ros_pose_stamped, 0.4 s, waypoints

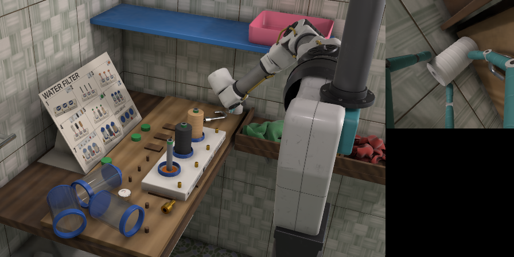R 391 -929 870, 0 -82 -57, 87 28 -41, 78, tips 0 -45 199, 39 23 199, -39 22 199. Base. Camera -23 755 1702, 29 -82 -50, -93 -36 5
pose: {position: {x: 0.3910, y: -0.9285, z: 0.8700}, orientation: {x: 0.445, y: 0.767, z: -0.400, w: 0.232}}
gripper: {position: 0.0775}
thumb: {thumb_x: 0.0000, thumb_y: -0.0455, thumb_z: 0.1993}
index: {index_x: 0.0391, index_y: 0.0228, index_z: 0.1995}
middle: {middle_x: -0.0388, middle_y: 0.0223, middle_z: 0.1992}
base: {forward: 0.0000, left: 0.0000, turn_left: 0.000}

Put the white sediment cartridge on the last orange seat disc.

pose: {position: {x: 0.3910, y: -0.9283, z: 0.8698}, orientation: {x: 0.444, y: 0.768, z: -0.399, w: 0.231}}
gripper: {position: 0.0524}
thumb: {thumb_x: 0.0000, thumb_y: -0.0325, thumb_z: 0.1994}
index: {index_x: 0.0388, index_y: 0.0227, index_z: 0.1995}
middle: {middle_x: -0.0278, middle_y: 0.0161, middle_z: 0.1992}
base: {forward: 0.0000, left: -0.0001, turn_left: 0.000}
